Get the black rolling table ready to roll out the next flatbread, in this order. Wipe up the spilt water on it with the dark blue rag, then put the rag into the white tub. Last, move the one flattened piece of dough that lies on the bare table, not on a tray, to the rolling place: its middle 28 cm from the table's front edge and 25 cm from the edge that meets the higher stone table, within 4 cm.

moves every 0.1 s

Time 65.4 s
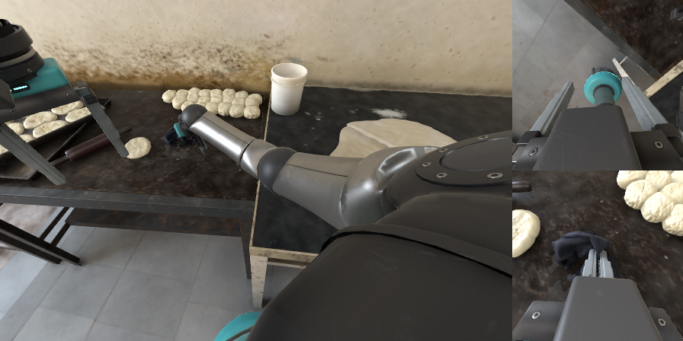C549 R436617392457570558581500559004e512572312 L435560305500600500578500562080e404509245

R465503470499501499500
R468503471498500499500
R495503491
R524502512499500499500
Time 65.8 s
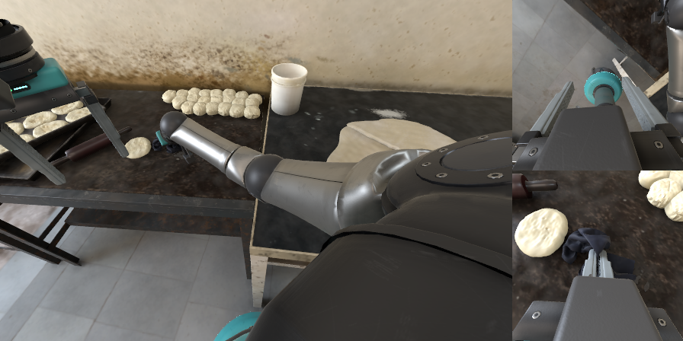C549 R427617383458570558581500559004e506573309 L435560305500600500578500562080e404509246

R540502523
R537503520498500499500
R509503500
R480503479
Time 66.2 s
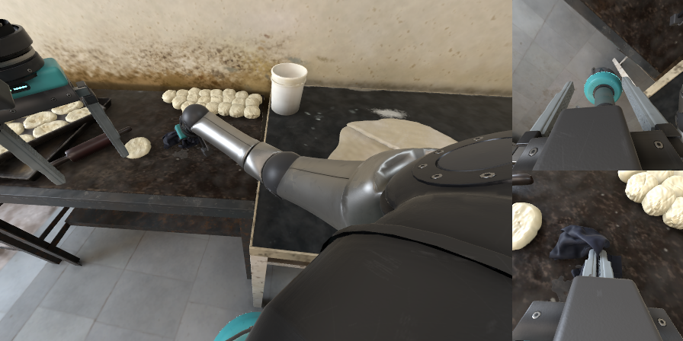C549 R437618388459572556581500559004e514574311 L435560305500600500578500562080e404509245

R464503468
R467503470
R495503490
R525503512
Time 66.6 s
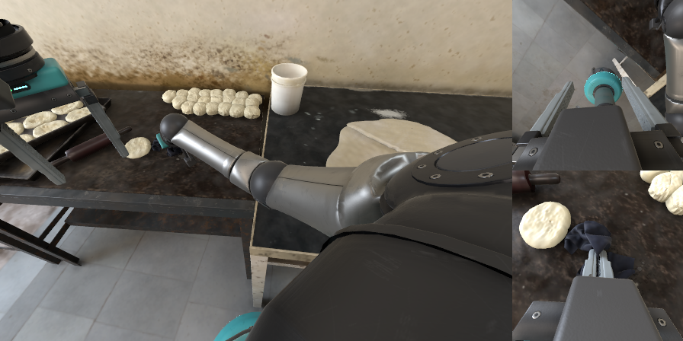C549 R430617381459572557581500559004e509576307 L435560305500600500578500562080e404509246

R542502524
R539503522
R509503501
R478503478
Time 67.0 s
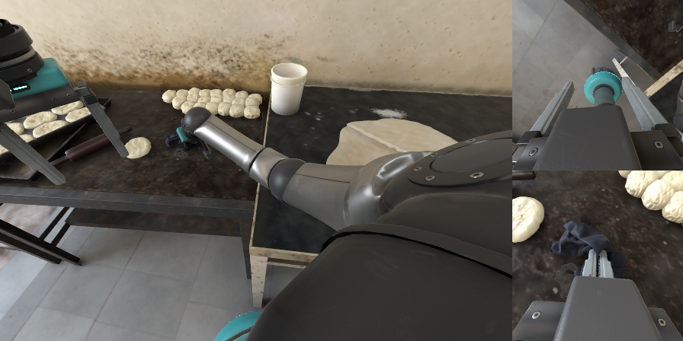C549 R439618384459572556581501559004e517577310 L435560305500600500578500562080e404509245

R462503466
R465503468
R495503490
R527503513
